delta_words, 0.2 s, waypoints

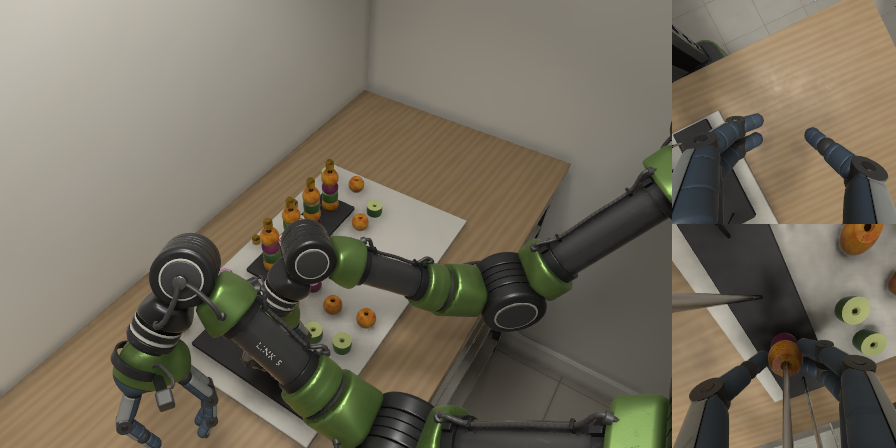R -100 827 501, 0 100 0, 82 0 57, 29, tips 0 -23 145, 12 22 146, -12 24 147. L -209 708 320, 14 94 -31, -91 0 -40, 45, tips 0 32 145, 12 -30 147, -12 -31 147. Base. Camera 900, 0 71 70, 100 0 0

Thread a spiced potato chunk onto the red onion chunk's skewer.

R down 2 near 1 tipaway 0 open 3t500498500i500502500m500502500 L right 0 tipaway 0 close 1t500500500i500500500m500500500 B500500500
